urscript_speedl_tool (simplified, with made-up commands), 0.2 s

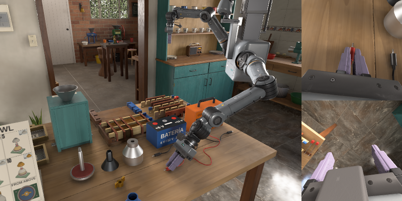R 170 223 1904, 0 100 0, 11 0 99, 94. L 98 620 737, -62 72 -30, -44 0 90, 12. Base. Camera 638, 1 38 92, 100 -1 0

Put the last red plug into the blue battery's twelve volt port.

right: speedl(in_tool([0.000, 0.000, 0.000, 0.00, 0.00, 0.00]), a=5)
right: rq_move(0)
left: speedl(in_tool([0.012, 0.003, -0.015, 0.00, 0.00, 0.00]), a=5)
left: rq_move(255)
set_base([0.000, 0.000, 0.00])
